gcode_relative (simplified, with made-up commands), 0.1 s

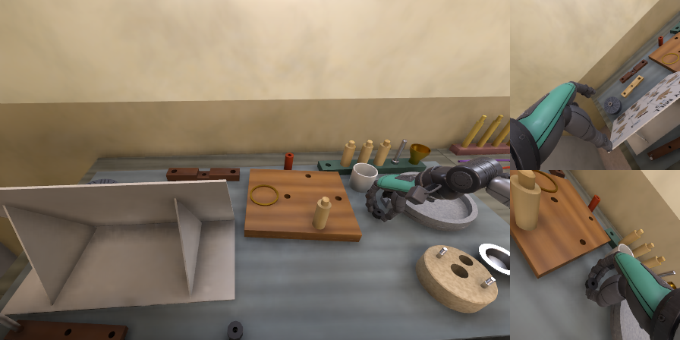R 532 -353 34, 0 0 -100, 94 35 0, 19, tips 16 29 124, 24 63 125, 7 63 125, -10 43 56, -22 42 51. L 442 350 414, 0 0 -100, -99 17 0, 96, tips 15 12 123, 24 -105 124, 6 -106 125, -10 -40 66, -21 -39 60. Base. Head -4 29. Camera 162 -6 475, 78 -6 -62, -7 -100 1

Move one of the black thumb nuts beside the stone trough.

T1 G91 G1 X0.0 Y-0.1 Z-2.0 A0.0 B0.0 C0.0 S4.6
